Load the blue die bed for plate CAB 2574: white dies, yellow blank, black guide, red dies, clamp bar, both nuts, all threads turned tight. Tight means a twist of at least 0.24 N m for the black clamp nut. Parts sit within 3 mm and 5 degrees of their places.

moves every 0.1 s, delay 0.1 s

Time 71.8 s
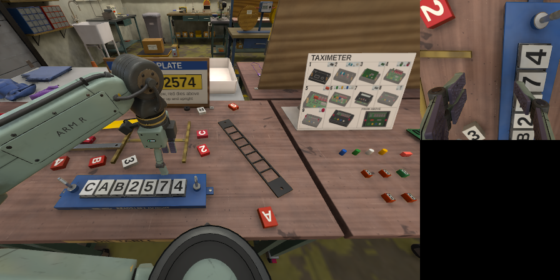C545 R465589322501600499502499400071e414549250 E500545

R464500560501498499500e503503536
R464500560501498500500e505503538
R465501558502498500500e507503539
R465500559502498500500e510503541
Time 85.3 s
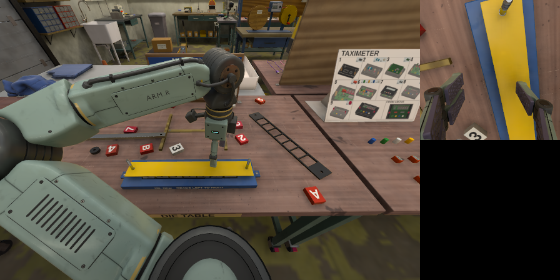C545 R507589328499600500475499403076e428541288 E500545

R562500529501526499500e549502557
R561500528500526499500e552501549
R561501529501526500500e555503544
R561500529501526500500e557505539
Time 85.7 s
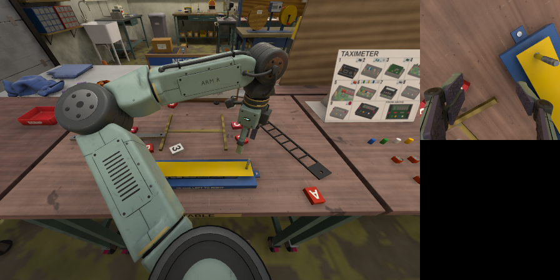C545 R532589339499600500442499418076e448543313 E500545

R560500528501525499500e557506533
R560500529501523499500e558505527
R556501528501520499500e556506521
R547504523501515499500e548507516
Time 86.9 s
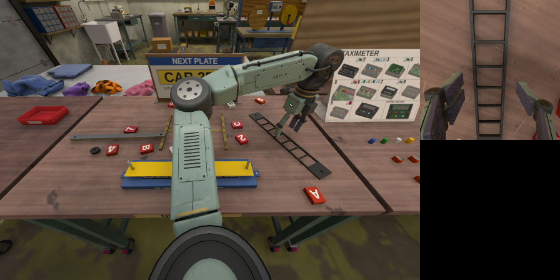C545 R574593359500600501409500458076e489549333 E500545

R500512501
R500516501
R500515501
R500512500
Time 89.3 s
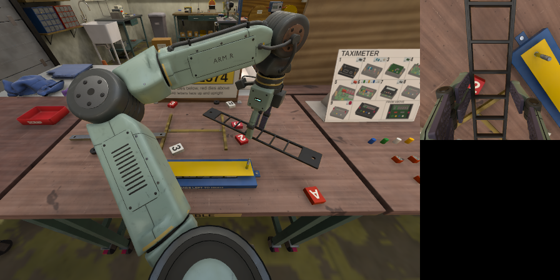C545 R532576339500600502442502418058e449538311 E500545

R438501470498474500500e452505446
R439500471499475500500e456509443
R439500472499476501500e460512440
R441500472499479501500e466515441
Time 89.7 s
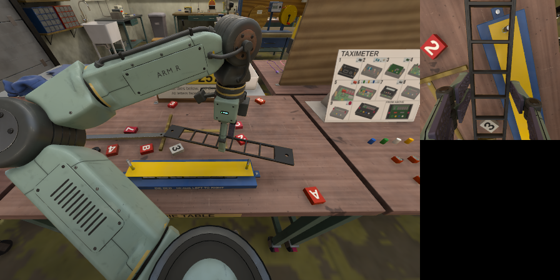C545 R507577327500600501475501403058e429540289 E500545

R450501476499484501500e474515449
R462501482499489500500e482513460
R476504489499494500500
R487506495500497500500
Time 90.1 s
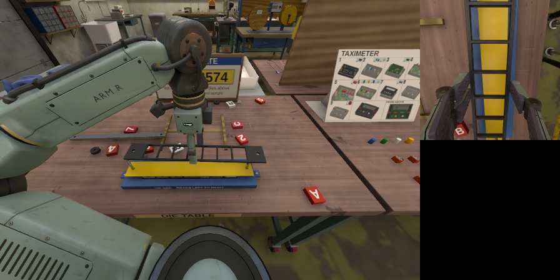C545 R487577318499600501498501400058e418546268 E500545

R495504498500499501500
hold
R500500500
hold
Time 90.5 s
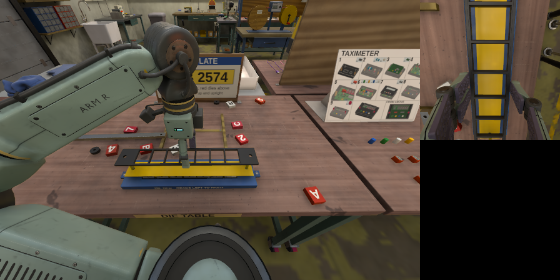C545 R483578316499600500501500400058e416548265 E500545

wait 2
R500501500
R500503499
R500505499
R500505500
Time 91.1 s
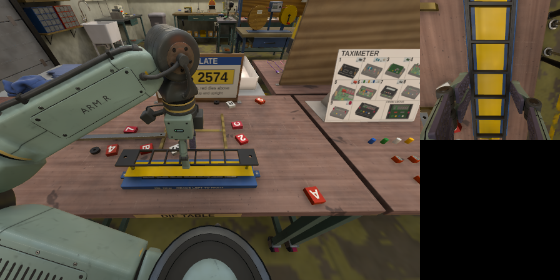C545 R484579316499600500501500400058e416548265 E500545

R500505500e500498496
R500505500e501494492
R500504500e502491490
R500503500e501492491
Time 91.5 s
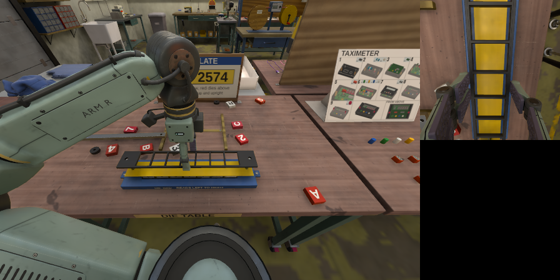C545 R484581316499600500501500400058e416548264 E500545

Re501494494
hold
hold
hold
R500505500
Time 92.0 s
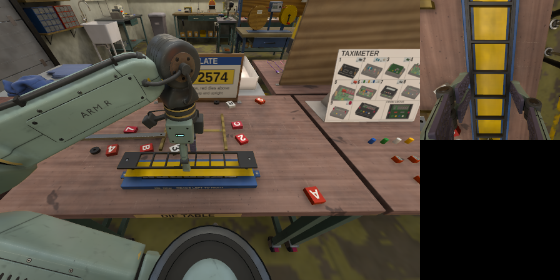C545 R484582316499600500501500400058e417545261 E500545

R500510500
R500515500
R500516500
R500515500
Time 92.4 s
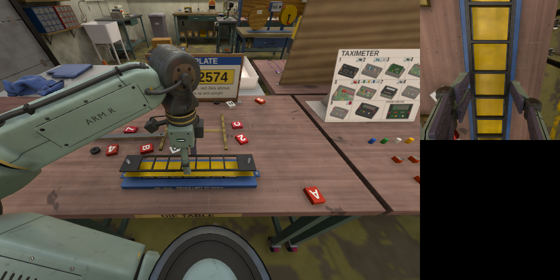C545 R484586316499600500501500400058e416547261 E500545

R500513500
R500509500e499502498
R500506500
R500504500
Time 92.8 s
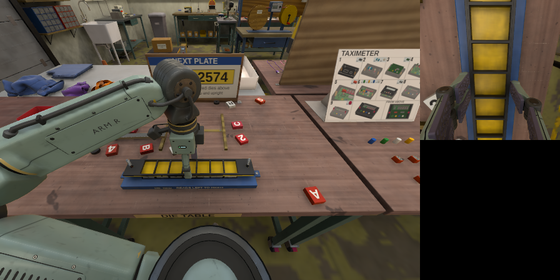C545 R484591316499600500501500400058e415550261 E500545

R500503500
hold
hold
hold
R500500500500500500510
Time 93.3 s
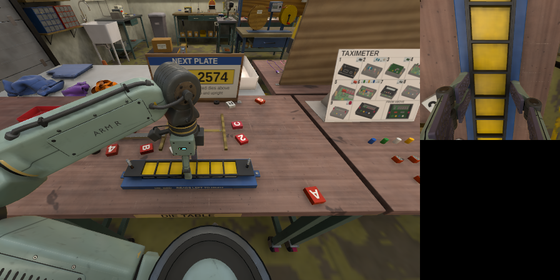C545 R484592316499600500501500400058e415550261 E500545

hold
hold
hold
hold
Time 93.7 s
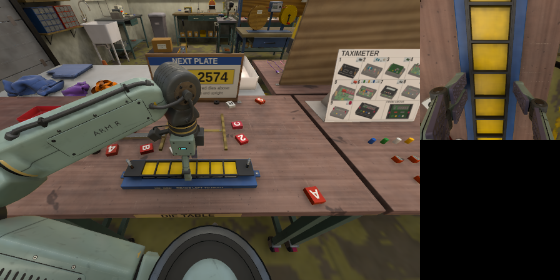C545 R484592316499600500501500400069e415550261 E500545

hold
R500497500500500500495
R500491500
R501487501500498500500
R504488505500495500500
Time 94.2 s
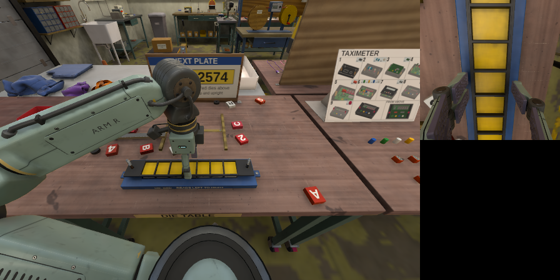C545 R484590316499600500501500400064e415550261 E500545

R510492514500488500500e510480510
R519497526500479500500e515474522
R527499538500469500500e519483544
R535500548500462500500e522495562
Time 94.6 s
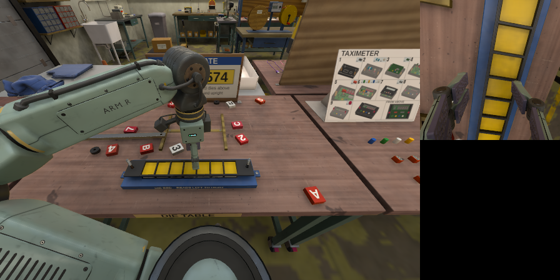C545 R489587324499600500523500403064e419543266 E500545

R540500554501459499500e527502568
R542500556501458500500e533505568
R542500556501458500500e537504561
R543501557501458500500e542504556
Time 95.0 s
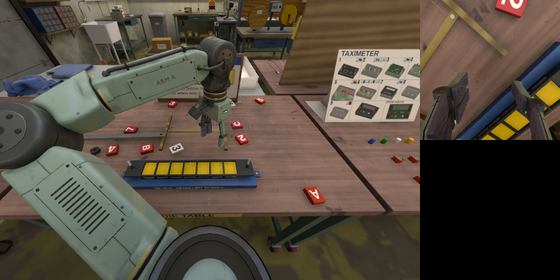C545 R505587345499600499572500430064e430542292 E500545

R542500556502458500500e545498547
R542500556502458500500e547504545
R537502550502461500500e543506537
R531505541501466499500e537504528
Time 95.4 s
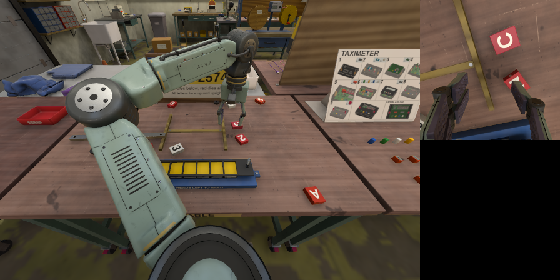C545 R521587368499600499598501482064e448542313 E500545

R522508530502474499500
R512511517502485500500
R505511508501493500500
hold
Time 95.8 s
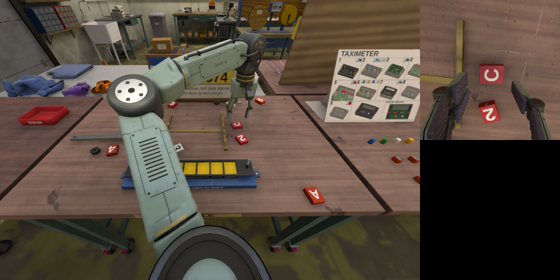C545 R529591378499600499599501513064e460544322 E500545

hold
hold
R500506500
R501512500
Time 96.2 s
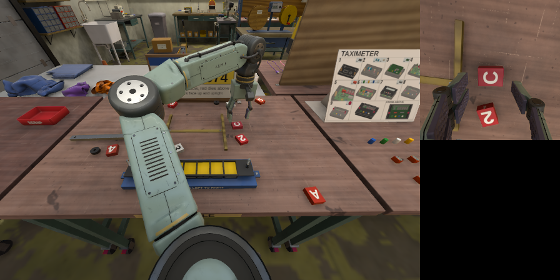C545 R529591378500600500599500514064e460545322 E500545

R501516500
R500515500
R500513500
R500509500500501500471
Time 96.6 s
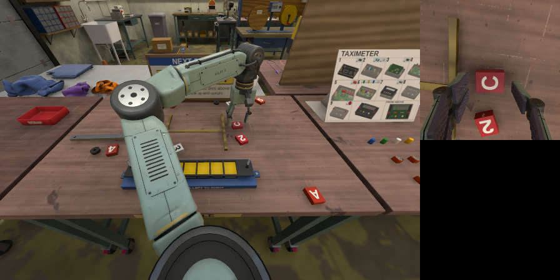C545 R530598378500600500599500514064e460547323 E500545

R500505500
R500503500500500500500
hold
hold
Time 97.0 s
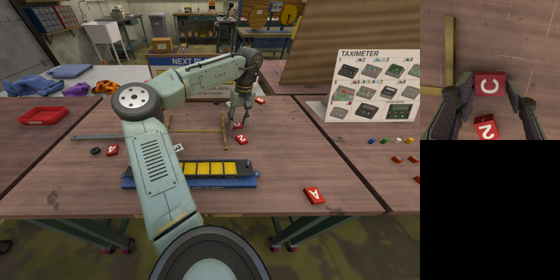C545 R530600378500600500599500514046e459549323 E500545

hold
R500495500e501495498
R499488500e502491497
R498474498500501500500e502487495
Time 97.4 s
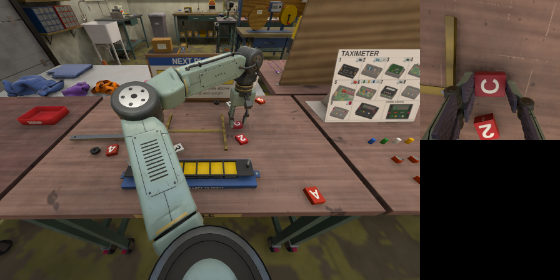C545 R530598378500600500599500514045e459548323 E500545

R494463495500503500500e500484492
R485465488500509500500
R475475479500516500500
R462487470500523500500
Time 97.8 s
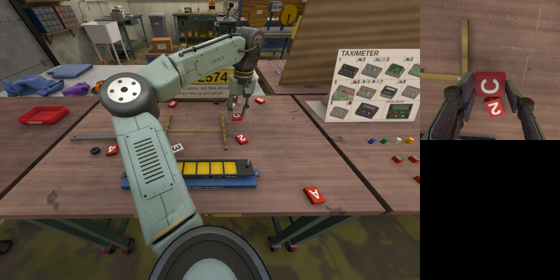C545 R525585375500600500600500505045e458542320 E500545

R454496463499528500500e454507469
R449500459499532500500e451512464
R447501457499534500500e452517461
R447501457499534501500e455521460
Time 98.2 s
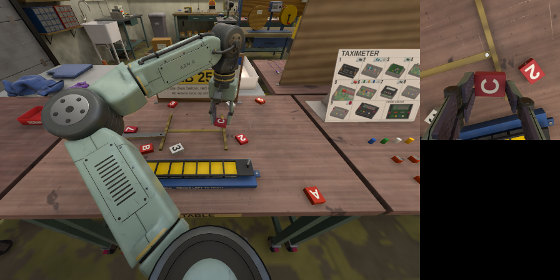C545 R507583360500600501594500465045e441544308 E500545

R448501458498533501500e461510452
R447500457498534501500e465499440
R446500456499534501500e468501436
R446500456499535500500e474499431
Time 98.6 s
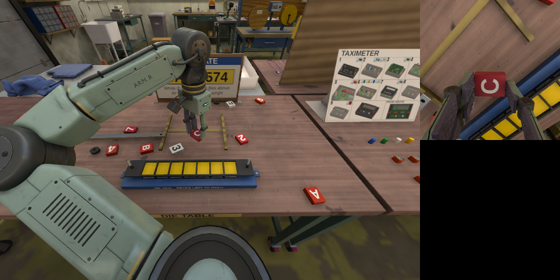C545 R486583343500600501568501427045e424549287 E500545

R447501457499534500500e480498427
R449500458499533500500e487498428
R451500460499531500500e493500432
R458501466499526501500e498502443
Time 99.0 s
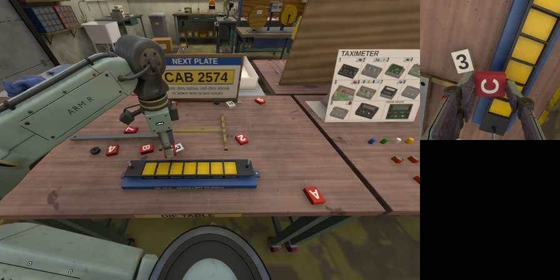C545 R465583325500600501527501404045e415550258 E500545

R467501473499521501500e502499454
R479503484499513500500e502500472
R489505492499506500500
R496505498500502500500
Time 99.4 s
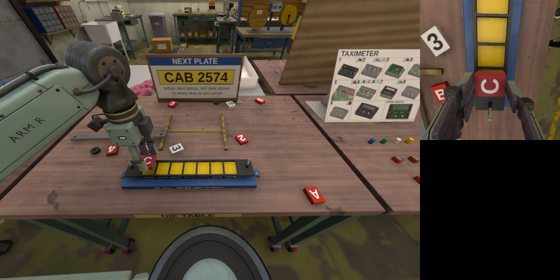C545 R453584316500600500503500400045e415550239 E500545

hold
hold
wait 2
R500503500
R500506500
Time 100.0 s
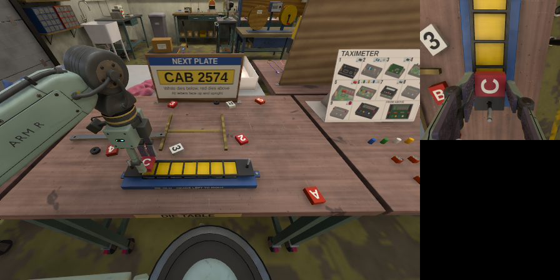C545 R452585316500600500501500400045e415551238 E500545

R500508501
R500507501
R500507500
R500506500
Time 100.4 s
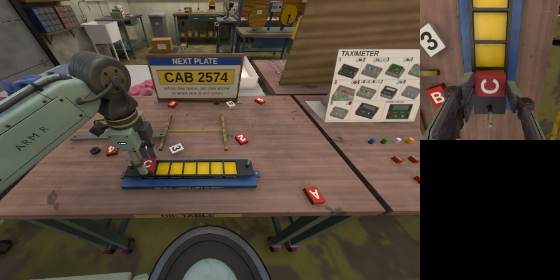C545 R452588316500600500501500400045e414553238 E500545

R500505500e502496497
R500504500e504491495
hold
hold
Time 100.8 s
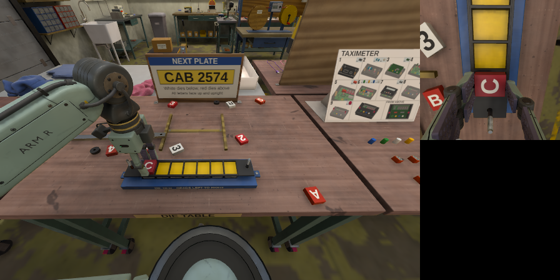C545 R452590316500600500501500400045e415551237 E500545

hold
R500500500500500500511
hold
hold
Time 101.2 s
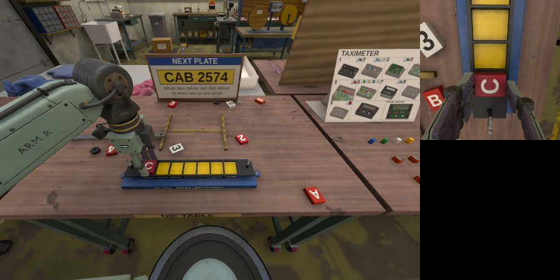C545 R452590316500600500501500400047e415551236 E500545

hold
R500499500500500500508
R500493500
R501486500
